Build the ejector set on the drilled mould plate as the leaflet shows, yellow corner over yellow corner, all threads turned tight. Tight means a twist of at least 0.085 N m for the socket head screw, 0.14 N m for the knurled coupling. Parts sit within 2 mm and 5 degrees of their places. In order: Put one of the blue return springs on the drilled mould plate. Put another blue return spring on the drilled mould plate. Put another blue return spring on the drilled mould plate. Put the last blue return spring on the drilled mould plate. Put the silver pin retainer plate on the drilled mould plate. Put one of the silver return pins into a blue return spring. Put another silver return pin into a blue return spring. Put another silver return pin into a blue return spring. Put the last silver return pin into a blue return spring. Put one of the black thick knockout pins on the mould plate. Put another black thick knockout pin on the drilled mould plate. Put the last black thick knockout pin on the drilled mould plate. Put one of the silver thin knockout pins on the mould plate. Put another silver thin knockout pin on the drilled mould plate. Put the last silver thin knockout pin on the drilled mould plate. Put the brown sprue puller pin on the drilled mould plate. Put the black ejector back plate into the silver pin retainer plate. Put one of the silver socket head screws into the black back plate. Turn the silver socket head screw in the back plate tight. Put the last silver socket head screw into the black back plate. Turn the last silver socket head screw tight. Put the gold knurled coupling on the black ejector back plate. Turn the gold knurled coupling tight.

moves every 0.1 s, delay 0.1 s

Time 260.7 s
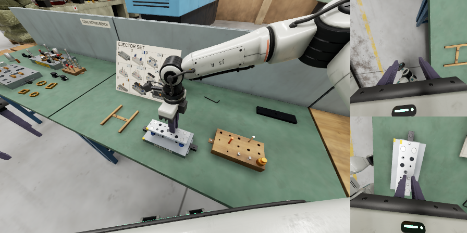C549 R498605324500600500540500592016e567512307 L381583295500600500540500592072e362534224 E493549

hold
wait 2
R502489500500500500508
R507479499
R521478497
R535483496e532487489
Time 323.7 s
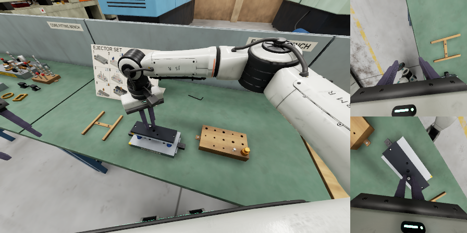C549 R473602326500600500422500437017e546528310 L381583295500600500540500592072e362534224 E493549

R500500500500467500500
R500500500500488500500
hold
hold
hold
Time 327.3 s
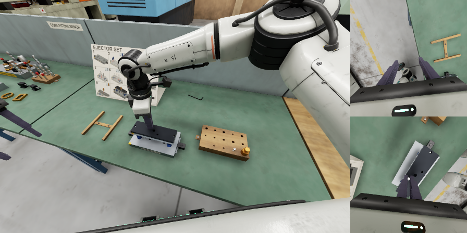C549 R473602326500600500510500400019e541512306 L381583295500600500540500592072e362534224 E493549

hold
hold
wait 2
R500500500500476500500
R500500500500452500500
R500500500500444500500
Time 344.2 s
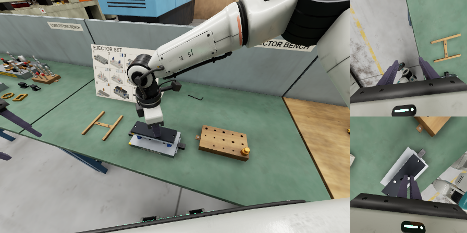C549 R481601316500600500525500403018e547501303 L381583295500600500540500592072e362534224 E493549

R500500500500500500500
hold
hold
R500500500500476500500
R500500500500452500500
R500500501500444500500e506510505
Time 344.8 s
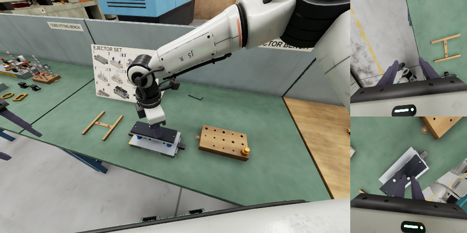C549 R481601316500600500557500418018e549504304 L381583295500600500540500592072e362534224 E493549

R500500501500443500500
R500500500500443500500
R500500500500444500500
R500500500500444500500
R500500500500443500500
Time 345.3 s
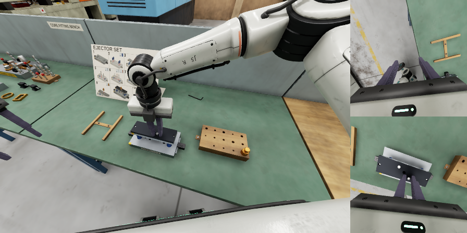C549 R481601316500600500599500512018e552510307 L381583295500600500540500592072e362534224 E493549

R500500500500443500500
R500500500500444500500
R500500500500444500500e503506502
R500500500500443500500
R500500500500443500500
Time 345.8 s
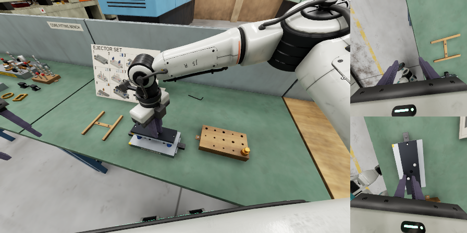C549 R481601316500600500536500593018e553515308 L381583295500600500540500592072e362534224 E493549

R500500500500444500500
R500500500500444500500
R500500500500443500500
R500500500500443500500e502505501
R500501500500444500500
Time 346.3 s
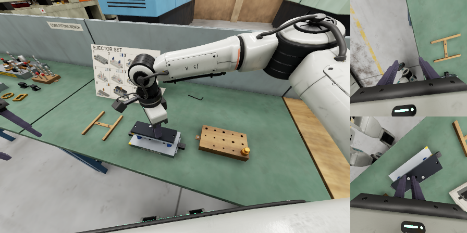C549 R481601316500600500434500575018e555520309 L381583295500600500540500592072e362534224 E493549

R500500500500444500500
R500500500500443500500
R500500500500443500500
R500500500501443500500
R500500500501443500500e500501500
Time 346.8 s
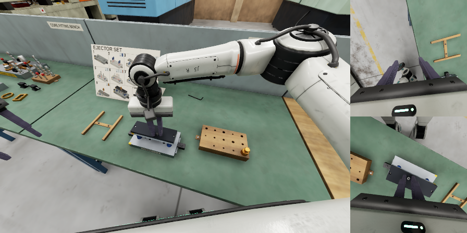C549 R481601316500600500403500477018e556523310 L381583295500600500540500592072e362534224 E493549

R500500500500444499500
R500500500500444499500
R500501500500447500482
R500500500500467500500
R500500500500489500500
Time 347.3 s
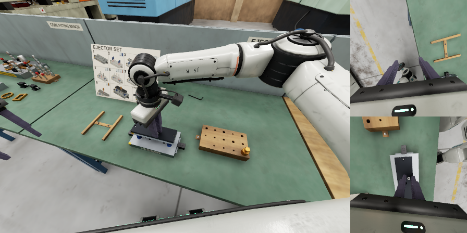C549 R481600316500600500460500408017e556525310 L381583295500600500540500592072e362534224 E493549

hold
hold
hold
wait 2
R500500500500524500500
R500500500500548500500
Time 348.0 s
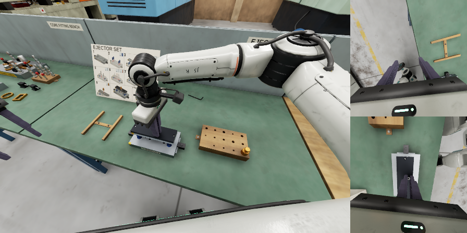C549 R481600316500600500448500415009e556525310 L381583295500600500540500592072e362534224 E493549

R500500500500556500500
R500500500500556500500e499492499
R500500500500556500500
R500500500500557500500
R500500500500557500500
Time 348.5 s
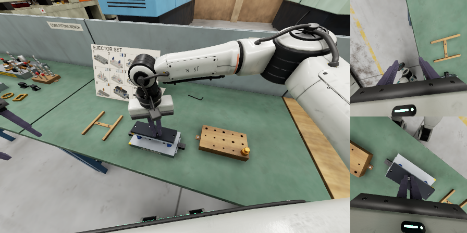C549 R481601316500600500400500505009e555522310 L381583295500600500540500592072e362534224 E493549

R500500500500557500500
R499500500500557501500
R499500500500556501500e499490498
R499500500500556501500
R499500500500557500500
